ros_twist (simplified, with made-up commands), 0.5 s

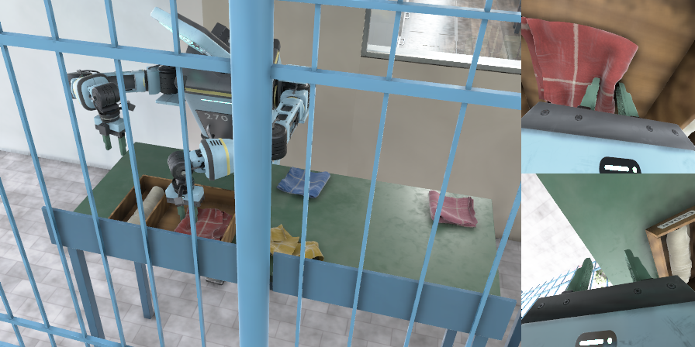R 454 -301 139, 0 1 -100, 25 97 1, 58. L 606 22 20, 0 5 -100, 0 -100 -5, 31. Base. Camera 1873 616 1170, -79 -22 -58, -27 96 0

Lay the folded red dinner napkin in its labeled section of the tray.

right_twist: {linear: {x: 0.000, y: 0.000, z: 0.000}, angular: {x: 0.00, y: 0.00, z: 0.00}}
right_gripper: {position: 0.058}
left_twist: {linear: {x: 0.000, y: -0.020, z: 0.000}, angular: {x: -0.01, y: 0.00, z: 0.00}}
left_gripper: {position: 0.048}
cmd_vel: {linear: {x: 0.000, y: 0.000}, angular: {z: 0.000}}
